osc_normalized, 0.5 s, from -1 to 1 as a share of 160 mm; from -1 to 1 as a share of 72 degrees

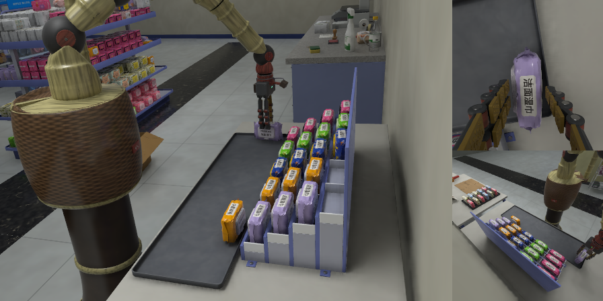R 613 415 86, 0 0 -100, 28 96 0, 52. Base. Camera 779 -1194 678, -20 89 -40, 98 17 -10

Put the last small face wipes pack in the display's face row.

[0.001, -0.004, -0.034, 0.000, 0.000, 0.000, 0.37, 0.000, 0.000, 0.000]
